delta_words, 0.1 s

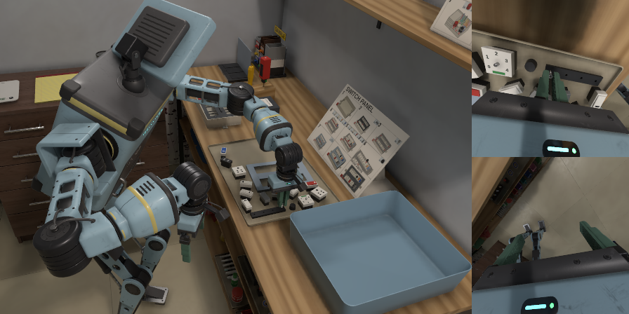R -81 833 761, 0 100 0, -21 0 -98, 110. L 202 987 1091, 0 100 0, -94 0 -33, 8. Base. Camera 1027, 2 59 81, 100 -4 0

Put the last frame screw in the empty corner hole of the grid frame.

R right 0 L left 1 up 31 away 1 tipaway 0 close 8 B500500500
